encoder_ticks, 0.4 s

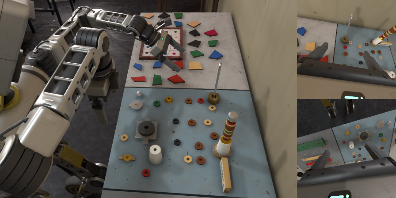R joints 129 10 -90 88 -51 97 -99, 341 24 318, 0 0 -100, 0 100 0, 110. L joints 95 80 -83 111 -109 56 32, 532 363 215, 76 -8 -64, -10 -100 1, 110. Torso joints 335. Base. Camera 535 -427 848, -12 66 -74, 99 11 -5
3519,2162,1024,3050,1465,3157,918,110,3127,2955,1098,3311,809,2681,2409,110,335,0,0,2048

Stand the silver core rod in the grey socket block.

3517,2164,1021,3056,1460,3151,924,110,3125,2952,1098,3305,808,2679,2406,110,335,0,0,2048
